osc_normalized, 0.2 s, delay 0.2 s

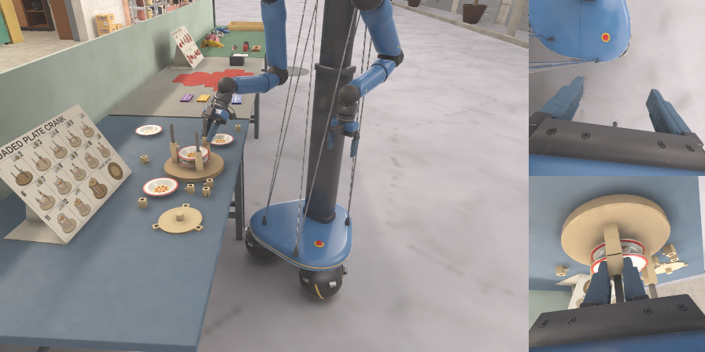R 472 -186 102, 62 10 -77, -16 99 1, 22. L 115 216 62, 0 0 -100, 0 100 0, 94. Base. Camera 1274 859 681, -64 -58 -50, -68 73 1

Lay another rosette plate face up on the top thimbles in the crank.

[0.000, 0.000, 0.000, 0.000, 0.000, 0.000, 0.22, 0.000, 0.000, 0.000, 0.000, 0.000, 0.000, -1.00, 0.000, 0.000, 0.000]
